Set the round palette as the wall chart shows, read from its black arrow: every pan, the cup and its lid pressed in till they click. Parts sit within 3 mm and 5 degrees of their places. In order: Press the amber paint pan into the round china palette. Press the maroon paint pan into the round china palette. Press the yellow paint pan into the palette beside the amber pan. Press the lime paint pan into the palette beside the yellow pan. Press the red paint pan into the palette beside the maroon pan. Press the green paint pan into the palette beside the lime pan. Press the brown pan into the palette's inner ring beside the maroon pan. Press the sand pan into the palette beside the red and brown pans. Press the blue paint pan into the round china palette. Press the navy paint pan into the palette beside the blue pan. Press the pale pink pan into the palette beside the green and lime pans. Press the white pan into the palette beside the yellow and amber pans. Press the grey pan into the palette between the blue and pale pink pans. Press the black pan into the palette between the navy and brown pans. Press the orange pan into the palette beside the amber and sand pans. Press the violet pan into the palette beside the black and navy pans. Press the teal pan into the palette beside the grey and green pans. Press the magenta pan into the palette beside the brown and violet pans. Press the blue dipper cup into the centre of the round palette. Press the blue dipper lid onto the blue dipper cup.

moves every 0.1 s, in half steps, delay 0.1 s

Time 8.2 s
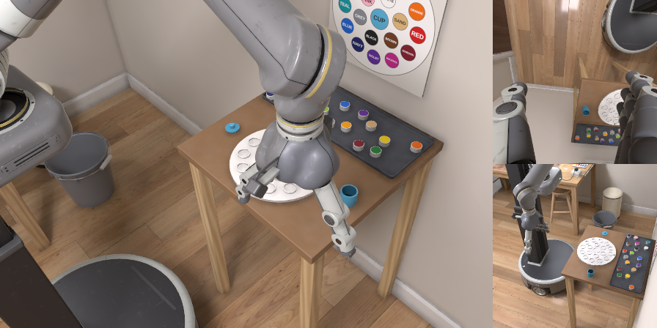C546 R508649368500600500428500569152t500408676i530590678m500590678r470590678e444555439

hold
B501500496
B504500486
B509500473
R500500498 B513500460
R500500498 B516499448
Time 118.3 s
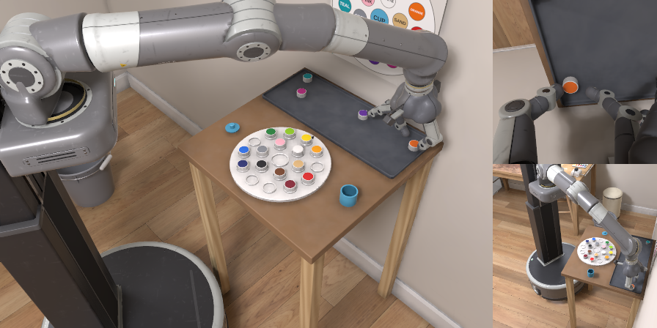C546 R589714475515598511447498585036t500469676i530624657m500529678r470622659e492609440

R490500514
R497502503
R504504493
R504508493
R502508499
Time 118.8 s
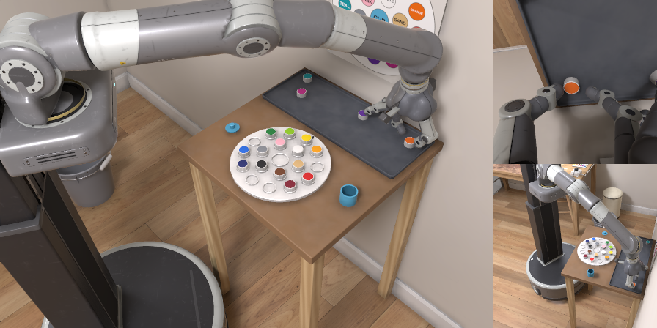C546 R588714477515598511447498585036t500469676i530624657m500529678r470622659e492608440

R500506500
hold
hold
hold
Rt500505500m500497500
R500502498500500502500t500512500m500489500
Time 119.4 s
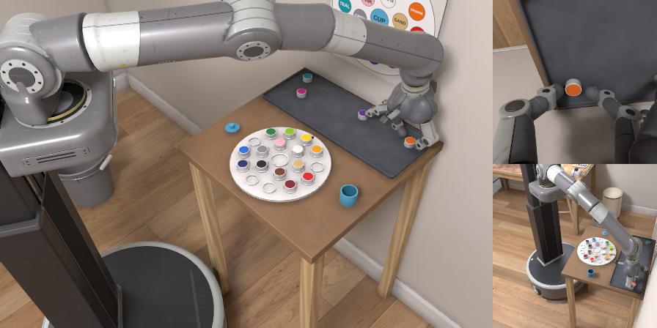C546 R589715476515598511447498585036t500469676i530624657m500529678r470622659e492609440

hold
Rt500502500m500498500
Rt500503498i500497503m500495497r500501499
R498498500t500506497i500494505m500489495r500497503
R498478500t500508496i500493506m500487495r500493506
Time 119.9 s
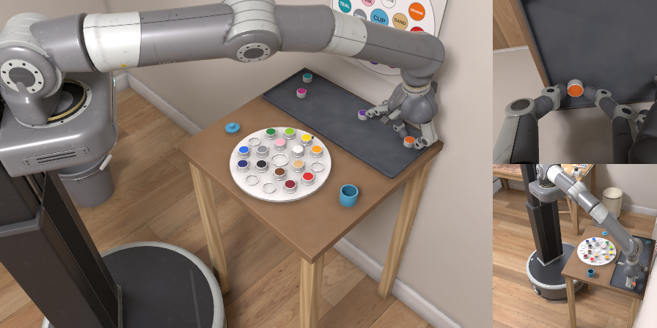C546 R589716476514598511447498585025t500475676i530624657m500524678r470622660e492610441

R497460497500498500500t500509497i500492506r500491507
R480464491500494500500i500492506r500491507
R454480485500492500500t500508498i500492506r500493505
R433486479500490500500i500492505r500495503e487416443
R420488474500488500500i500492505r500497502e482416442
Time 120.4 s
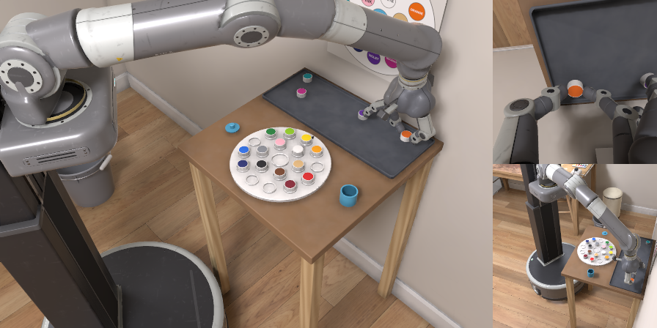C546 R584709474514598511444498583023t500477675i530613666m500523677r470611668e491597435

R410492471501486502500i500492505r500496502
R404494470501486502500i500492505r500495503
R402494470500486502500i500492505
R401496469500484502500i500492504r500495503
R402498470500484502500
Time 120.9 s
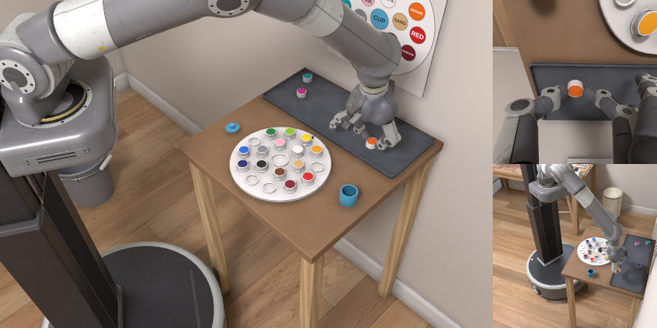C546 R559707467513598513434499575023t500477676i530601673m500523677r470605672e484575421

R402500470501486502500
R408502471501486502500i500497501
R418504475500486502500
R435508480500488502500
R454510485500490502500
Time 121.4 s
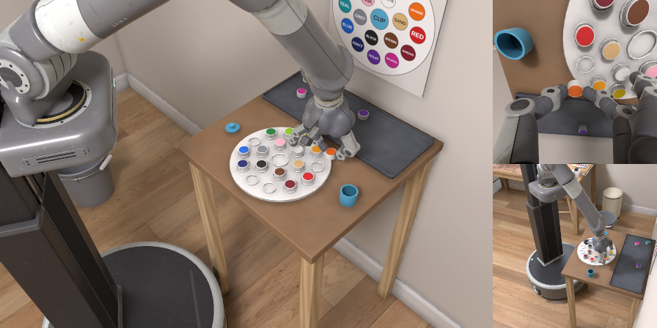C546 R534707459511598515424499565023t500477676i530595676m500523677r470601674e475562413

R475508492500494502500
hold
R498500500500500502500
R500500500
Rt500508497i500501500m500487496
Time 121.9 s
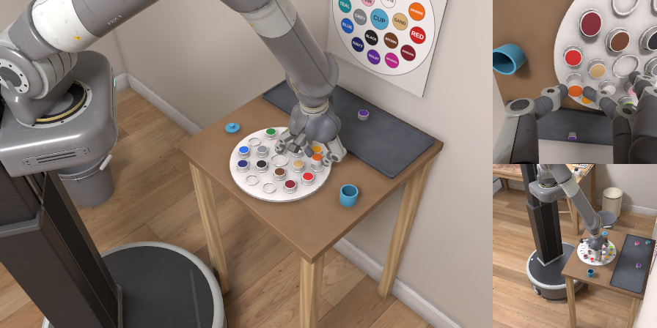C546 R527708457510598515421498562023t500477676i530594676m500523677r470601674e474560412

R502510500t500515494i500504498m500476491r500501499
R502522500t500523490m500465484
R502526500t500523490i500501499r500500499
R500520500t500523490i500499501m500465484r500498501
R500518500i500498501r500496502
